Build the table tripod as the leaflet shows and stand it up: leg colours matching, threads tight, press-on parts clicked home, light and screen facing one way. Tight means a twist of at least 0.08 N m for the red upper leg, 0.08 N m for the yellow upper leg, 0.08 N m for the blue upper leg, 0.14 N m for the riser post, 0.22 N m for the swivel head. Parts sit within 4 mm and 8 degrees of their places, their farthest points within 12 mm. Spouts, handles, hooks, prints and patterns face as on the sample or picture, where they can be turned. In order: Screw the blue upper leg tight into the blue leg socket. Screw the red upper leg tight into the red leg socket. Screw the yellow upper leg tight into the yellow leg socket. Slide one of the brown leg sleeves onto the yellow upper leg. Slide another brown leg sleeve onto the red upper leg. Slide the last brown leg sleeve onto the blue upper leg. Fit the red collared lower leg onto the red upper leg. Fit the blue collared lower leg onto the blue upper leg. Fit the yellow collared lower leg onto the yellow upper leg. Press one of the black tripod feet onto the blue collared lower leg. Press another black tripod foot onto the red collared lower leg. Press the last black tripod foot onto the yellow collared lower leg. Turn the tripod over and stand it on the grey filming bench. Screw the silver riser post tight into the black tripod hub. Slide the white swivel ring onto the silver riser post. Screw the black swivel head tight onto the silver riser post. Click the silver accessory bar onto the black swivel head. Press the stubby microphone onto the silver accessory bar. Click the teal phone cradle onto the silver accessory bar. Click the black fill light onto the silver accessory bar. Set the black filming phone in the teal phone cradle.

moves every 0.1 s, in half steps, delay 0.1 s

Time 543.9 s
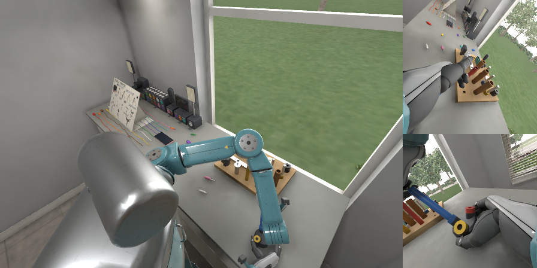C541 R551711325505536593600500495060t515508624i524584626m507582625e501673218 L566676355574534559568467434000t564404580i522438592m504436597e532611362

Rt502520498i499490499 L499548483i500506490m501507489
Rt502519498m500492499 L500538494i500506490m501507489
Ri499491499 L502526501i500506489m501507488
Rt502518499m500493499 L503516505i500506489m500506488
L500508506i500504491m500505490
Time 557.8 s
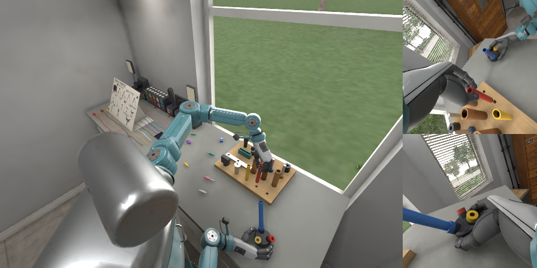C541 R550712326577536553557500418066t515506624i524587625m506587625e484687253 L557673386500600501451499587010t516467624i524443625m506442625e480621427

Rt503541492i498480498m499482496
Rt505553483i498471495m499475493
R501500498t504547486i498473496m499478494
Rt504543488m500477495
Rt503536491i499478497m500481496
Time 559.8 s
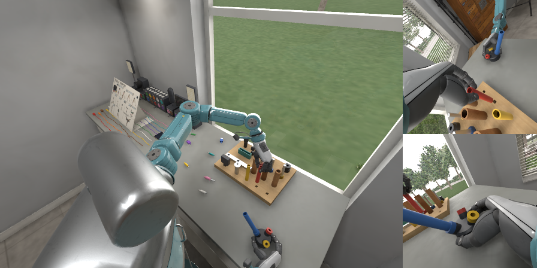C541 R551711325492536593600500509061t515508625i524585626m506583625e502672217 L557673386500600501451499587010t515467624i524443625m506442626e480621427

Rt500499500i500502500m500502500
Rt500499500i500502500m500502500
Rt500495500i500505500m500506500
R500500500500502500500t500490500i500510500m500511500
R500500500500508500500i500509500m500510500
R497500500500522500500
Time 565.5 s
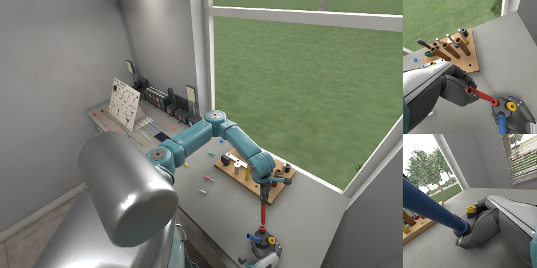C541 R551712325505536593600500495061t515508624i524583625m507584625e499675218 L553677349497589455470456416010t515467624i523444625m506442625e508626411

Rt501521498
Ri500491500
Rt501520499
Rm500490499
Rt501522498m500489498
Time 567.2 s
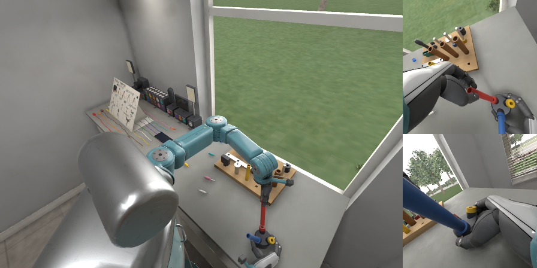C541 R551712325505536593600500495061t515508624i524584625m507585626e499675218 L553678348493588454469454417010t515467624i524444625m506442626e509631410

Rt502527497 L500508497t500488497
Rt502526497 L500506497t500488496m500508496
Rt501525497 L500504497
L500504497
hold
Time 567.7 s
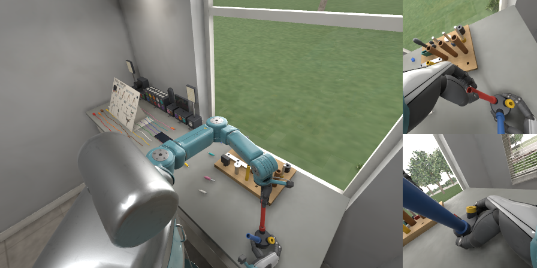C541 R551712325505536593600500495061t515508624i524583625m506584625e499675218 L553679347493588454469454417009t515467624i524444625m506442625e509631409

hold
L500500500499520489500t500487496
Rt501524497i499489499 L500500500500546476500i499504498
L500500500497570463500
L500500497496590452500
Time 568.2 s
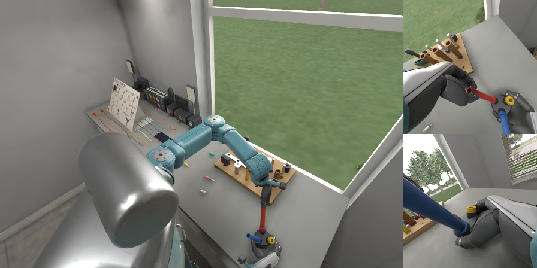C541 R551712325505536593600500495061t515508624i523583625m506584625e499675218 L553679347493589455446459427009t515467624i524444625m506442625e506632412

L498500499496600446500t500486495i498505498m500508496
L498500499496600446500
L497500500495592451500i499505499
L497500500497582455500
L497500500497572461500
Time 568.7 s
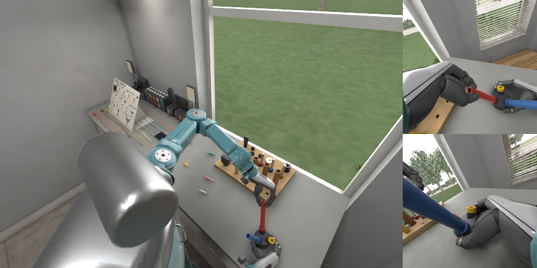C541 R551712325505536593600500495061t515508624i523583625m506584625e499675218 L552679347496590457400496501009t516467624i524444625m507442625e486630424

L498500499496560468500
L500500500497550473500
L499500502498548475500
L500500500498548475500
L502500501498548475500
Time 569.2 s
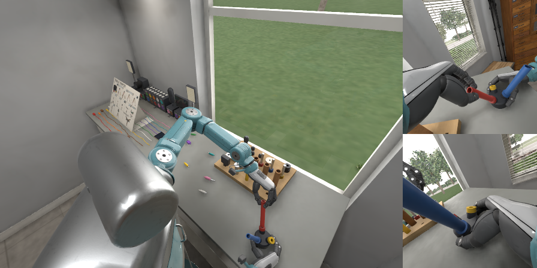C541 R551712325505536593600500495061t515508624i523583625m506584625e499675218 L552679347499590457417523550009t515467624i524444625m507442625e479629427

L500500500498548475500
L500500500499548473500
L500500500498552472500t498491498i499503499m499507498e518534489
L499500502497570463500
L499502502496588452500t499489497i499504499m500507497
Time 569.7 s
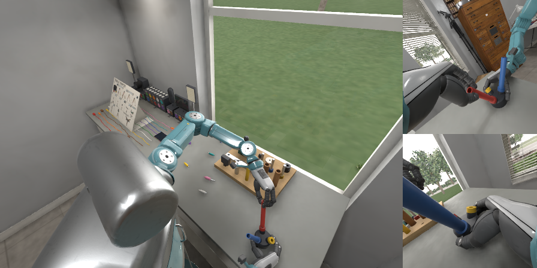C541 R551712325505536593600500495061t515508624i523583625m506584625e499675218 L552679347500589455456540580009t515467624i524444625m506442625e483634425

L500502500496598446500t499487496i499505498m500508496
L499502502497602445500t499486496m500509496
Rt501523498m500488498 L499502502497602445500t499486495i498505498e585524438
L502502501497602445500
L502502501500602445500e576492436
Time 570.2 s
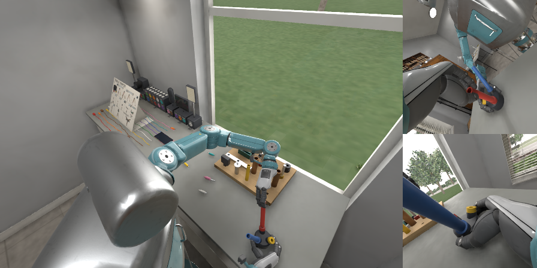C541 R551712325505536593600500495061t515508624i523583625m506584625e499675218 L552679347501586450555541572009t515467624i524444625m507442626e500646413

L502502501500602445500
Rt501525497i500489499 L503502500500602445500e553474451
L504502501500600445500e541466464
L504500501501584453500e527458481
L503500500500562466500
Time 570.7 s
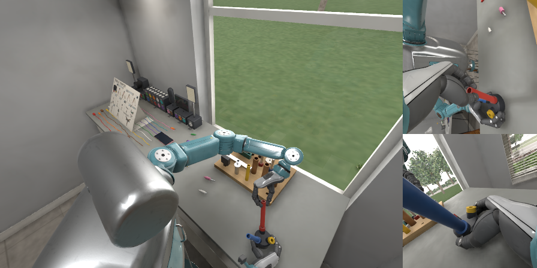C541 R551712325505536593600500495061t515508624i524583625m507584625e499675218 L552680347497585448600500493009t515467624i523444625m507442626e516641399

L502500501501534480500t499488497i499503499m499507497
Rt501524497 Lt499490497i500502499m499506497
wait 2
Rt501523498 Lt499494499i499502500m500504499
L500500500t500499500i499500500m500501500
Lt500501500i500499500m500499500
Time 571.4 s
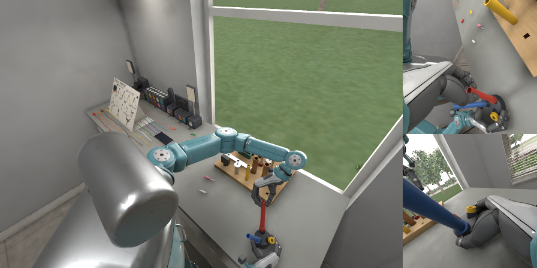C541 R551712325505536593600500495061t515508624i524583625m507584625e499675218 L552680347496586449595488472010t515468625i524443625m506442626e518638398

Lt500501500i500498500m500499500
Lt500502500i500498500m500498500
Lt500503500i500497500m500497500
Lt500508500i500491500m500490499
Lt500505500m500492499
hold
Li500497500
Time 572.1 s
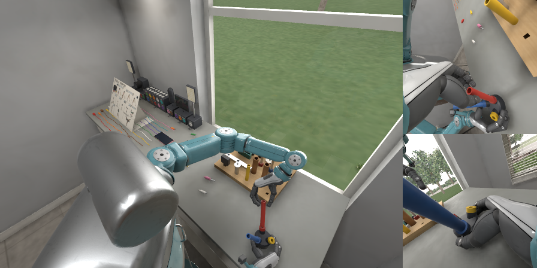C541 R551712325505536593600500495061t515508624i524583625m507584625e499675218 L552680347496586449595488472026t515475625i524434625m506433625e518638398

Rt502524497
hold
Lt500499500
hold
Rt501523498 L500500500499492504500
L500500500501472514500e498496506
L497502500502446528500
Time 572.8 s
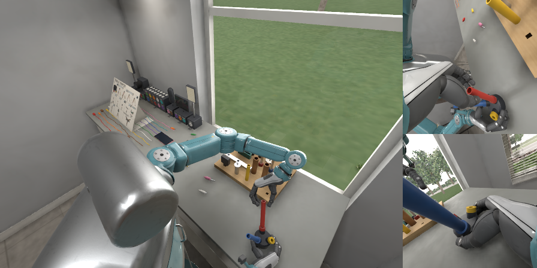C541 R551712325505536593600500495061t515508624i524583625m507584625e499675218 L552680347496586449596489474028t515475625i524432625m506431625e518638398

L497500500503420542500
L497500500504404551500
L498498499504398554500
L498498499503398555500e442504558
L497498500501398554500
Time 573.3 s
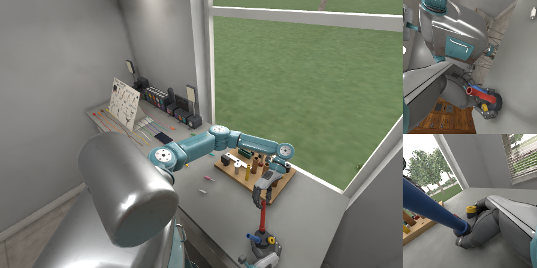C541 R551712325505536593600500495061t515508624i524583625m507584625e499675218 L552680347501587451579530554028t515475625i524432625m506431625e511641405

L500498500501398554500
Rt502524497 L500498500503398555500
L498500499503400555500e420466553
L498500499502400552500
L500498497502408547500
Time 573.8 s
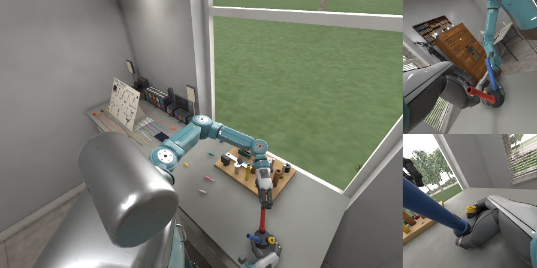C541 R551712325505536593600500495061t515508624i524583625m507584625e499675218 L552680347500589455483545588028t515474625i524432625m506431625e491637421

L498498499500428537500
Rt502522498i499490500 L498498499499446528500
L500500497500452524500
L500500497500454524500
Rt502523497i499489499 L500498500499454526500
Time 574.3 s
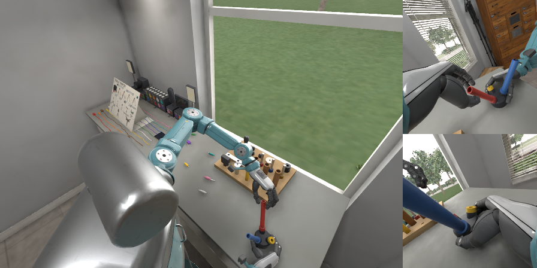C541 R551712325505536593600500495061t515508624i524583626m507584625e499675218 L552680347500590456426529560028t515474625i524432625m506431625e480630426

Rt502525497m499487497 L500498500499454526500
L501500498500454524500
L501500498500454524500
L503500500501446530500
L503498500501432535500e532496491
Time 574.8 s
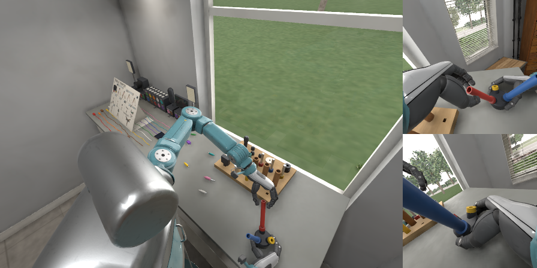C541 R551712325505536593600500495060t515508624i524583626m506584625e499675218 L552679347498589455403509523028t515474625i524432625m506431625e479628427

Rt502524498m500488498 L503498500502422541500
L504498501501410545500
L502502501501400551500
L502502501502398552500
Rt502527497i499489499m499487498 L500502500503398555500t500496500i500503500m501502500
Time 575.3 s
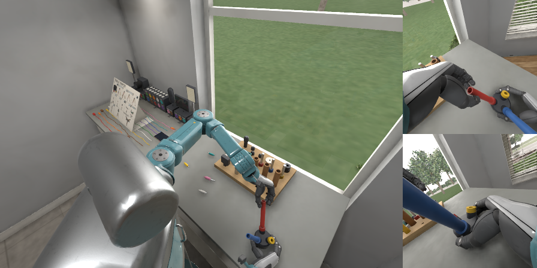C541 R551712325505536593600500495061t515508625i524583625m507584625e499675218 L552679347498589454421470446028t515474625i524432625m506431625e494629421

Rt502527496i499488499m499487497 L500500500503396555500t500494500i500505500m501504500
Rt502528496m499486497 L498500499502400552500t500494500i500505500m500504500
L498502499502418544500t500495500i500505500m500505500e547500451
Rt502526497 L498502499501442533500i500504500m500505500e530490468
L498500499500468518500t500499499i500501500m500499500
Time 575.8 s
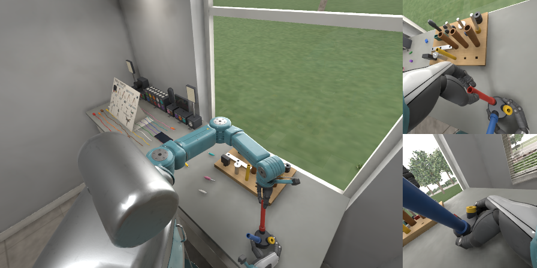C541 R551712325505536593600500495060t515508624i524583625m506584625e499675218 L552679347498589454505454411016t515468625i524438625m506437625e513630406

Rt502525497i499489499m500487498 Lt501493498i500502499m500501499
Lt501489496i499504498m500503498
Lt501488496i499505498m500505498
L500502500501504498500t501489496i499505498
L500500500499522489500t501486495i499507498m499506498
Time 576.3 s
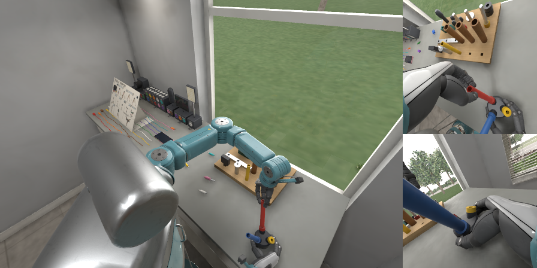C541 R551712325505536593600500495060t515508624i524583625m507584625e499675218 L552679347498588453515454412011t515464623i524439625m507438624e514629404

L500500500498544477500t501486495i499508498
L499500502499570462500t501485494m499507497
L499500502498590451500t501485495e442496555
L497500500496600446500i498508497m500507497
L497500500495602445500t501484494i498509497m500508497
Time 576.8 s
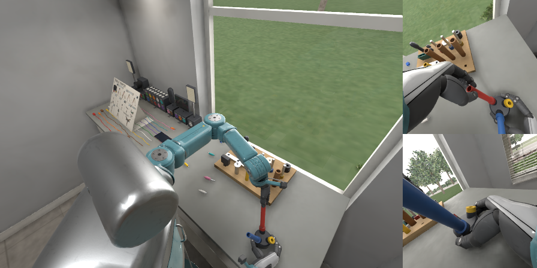C541 R551712325505536593600500495060t516508625i524583625m507584625e499675218 L552679347498589453451459423009t516463623i524440625m505439624e507629412

Rt500524497 L499500502495602445500t501483494
L499500502496600446500
L499500502498590451500t501484494
L499502502498580456500t500486495i499507498m500507498
L500502503496572462500t500488496m501506498
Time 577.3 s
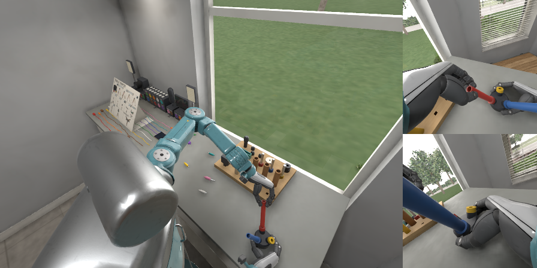C541 R551712325505536593600500495060t515508624i524583625m507584625e499675218 L551679347498588453400496497009t516463623i524440625m505439624e484628425

L503500503495558469500t500489496i499506498m501505498
L503500503498546475500t500491497i499505498
L502502501500542476500t499492497m500504498
L502500501498542477500t499495499i499502499m500502499
L502500501498544477500
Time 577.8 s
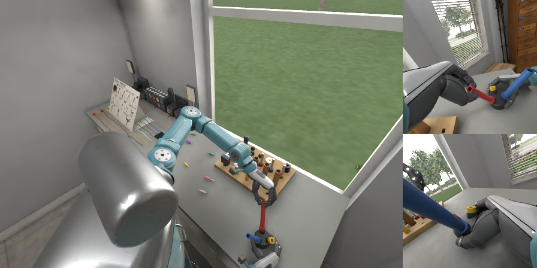C541 R551712325505536593600500495060t515508624i524583625m507584625e499675218 L551680347497588453413521544010t515464624i524440625m507439624e479628427

L502500501498548475500t500493498i499503499m500503499
L500500500499550473500
L501500498498550472500t500491497e518526492
L501500498498558469500t499492498
L500502500498578459500t499493498
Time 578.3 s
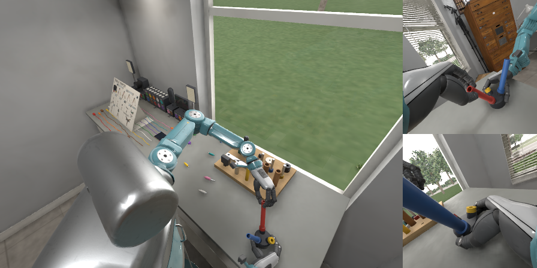C541 R551712325505536593600500495060t515508624i524583625m507584625e499675218 L552680347497588453443537573010t515464624i524440625m507438625e482632425

L500500500498596448500t500492498i499504499m500504499
L501500498497602445500t500491497
L501500498497602445500
L501500498499604446500t500492497
Rm499488497 L501502498500604445500t500493498e582496433
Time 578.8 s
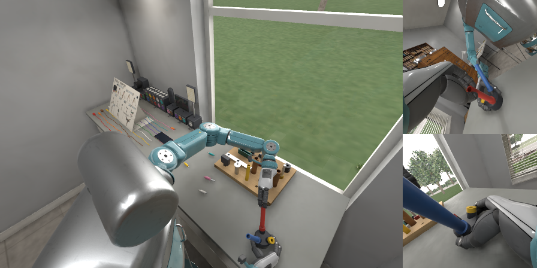C541 R551712325505536593600500495060t515508624i524583625m507584625e499675218 L552680347497588452533546582010t515464624i524440625m507438625e500643414

L501502498500604445500t500494498i500503499m500503498
L501500498500602445500t500493498
L501500498501602443500e542478457
L500500500500594448500t500495499i499502500m500502500e528470474
L500500500501576459500t500499500i499500500m500501500e518462489
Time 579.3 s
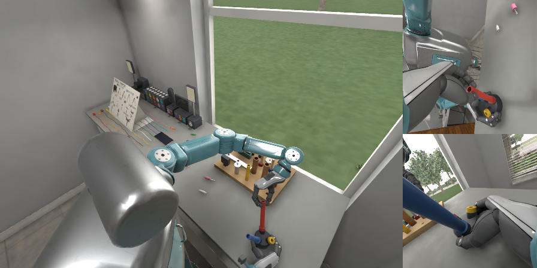C541 R551711325505536593600500495060t515508624i524583625m506584625e499675218 L552680347498588452600505503010t515465624i524440625m507438624e516640399

L500500500501552472500t500501500i500499500m500499500
L500500500502526486500t500501500i500498500m500498500
Lt500502500i500498500m500497500
Li500497500m500497500
Lt499507499i500495500m500495500
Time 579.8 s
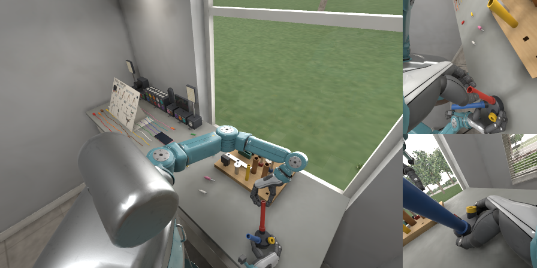C541 R551712325505536593600500495060t515508624i524583625m506584625e499675218 L552680347497589454595488471016t516468625i524438625m507436625e519635397

Rt502525497m500487498 Lt499508499i500495500m500497500
Lt500506500
L502500501500498500500t500502500i500498500
L502500501501482508500
L500500500501462520500t500499500m500499500e495500506
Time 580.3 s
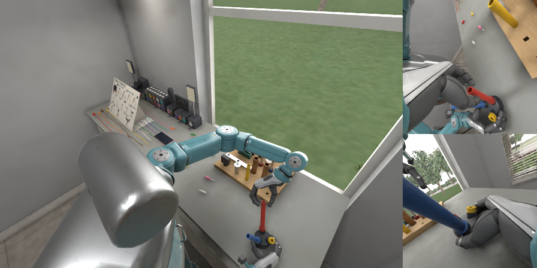C541 R551712325505536593600500495060t515508624i524583625m507584625e499675218 L552680347498589454596488474028t515475624i524433625m507433625e519635398

L498502499501436535500
L500500500501412545500
L499500502501402551500
L499500502502400552500e451510550
L500498500502400552500
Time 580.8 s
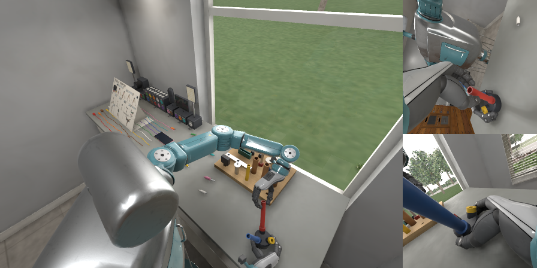C541 R551712325505536593600500495060t515508624i524583625m507584625e499675218 L552680347498589454587525543028t515475624i524432625m507432625e514639403

L500498500501398554500
L497500500501398554500e424490564
L497500500502400552500
L500500500502400552500
L500500500502400552500
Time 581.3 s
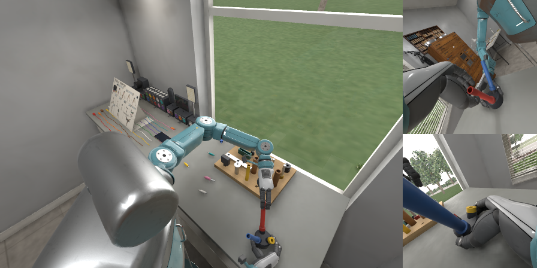C541 R551712325505536593600500495060t515508624i524583625m507584625e499675218 L552680347497589454498546589028t515475624i524432625m507432625e496637419

L498498499502416544500
L498498499501436533500
L498500499501446527500
L498500499502450525500
L498498499500452524500
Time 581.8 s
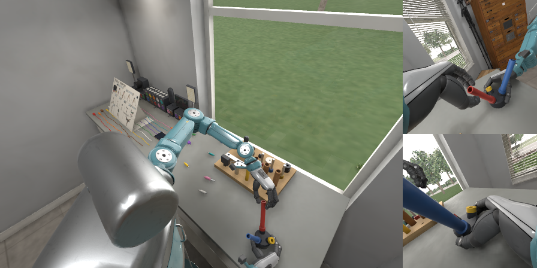C541 R551712325505536593600500495060t515508624i524583625m507584625e499675218 L552680347497589454430531564028t515475624i524432625m507432625e482630426

L501498498500454524500
L501500498500454524500
L501500498500454524500
L500500500501450527500e510490498
L502500501502442531500
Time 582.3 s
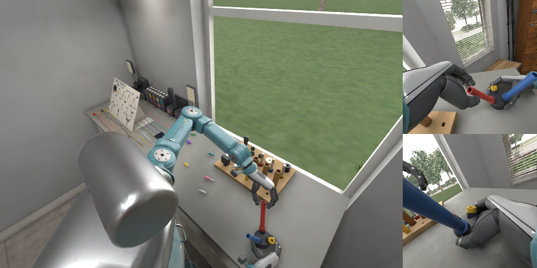C541 R551712325505536593600500495060t515508624i524583625m507584625e499675218 L552680347497589454405511528028t515475624i524432625m507432625e479628427

L504498501503434534500
L503500500502422541500
L503500500502410547500
L503500500502402552500
L500500500504398554500
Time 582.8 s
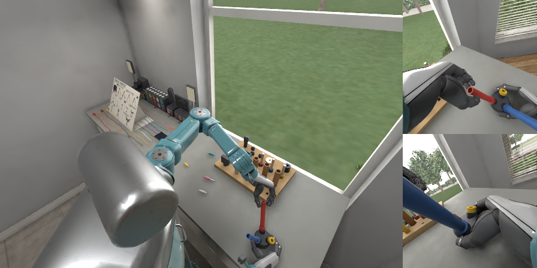C541 R551712325505536593600500495060t515508624i524583625m507584625e499675218 L552679347497588453412475460028t515475624i524432625m507432625e490627423

L500502500504398554500t500496500i500504500m500504500
L500502500503400555500e576492439
L498500499501408551500t500496500i500504500
L498500499503428539500t500496500i500504500m500504500
L498500499502454525500i500504500
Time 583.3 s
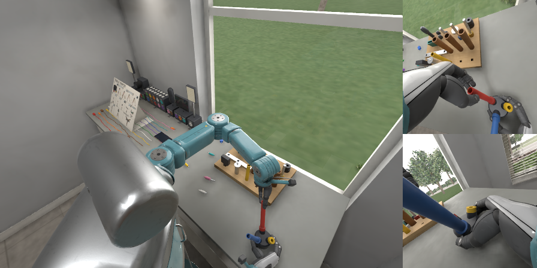C541 R551712325505536593600500495060t515508624i524583625m507584625e499675218 L552679347498588452493452412020t515471624i524436625m507435625e511627408

L498500499501478511500t500497500m500504500
L500500500t501492498i499503499m499503499
Lt502480493i499509497m499508497
Lt503472488i498513495m499512494
L500500500500510494500t503477490
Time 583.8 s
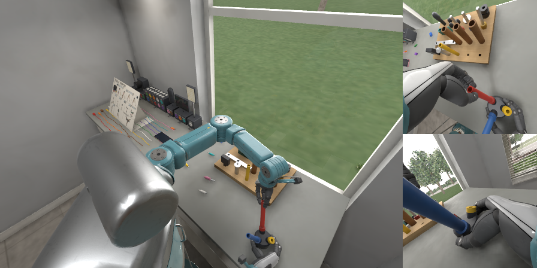C541 R551712325505536593600500495060t515508624i524583625m507584625e499675218 L552679347498588453510453412009t515465623i524440625m506440624e514627405

L500500500499530486500t502479491m500511495
L500500500498554472500t502480493m500510496
L500500500497578458500t501482493i498511496m500509496
L500500500496594449500t501485495i498509497m500508497
L500500500496600446500t501487496i498507498m500506498e421498561
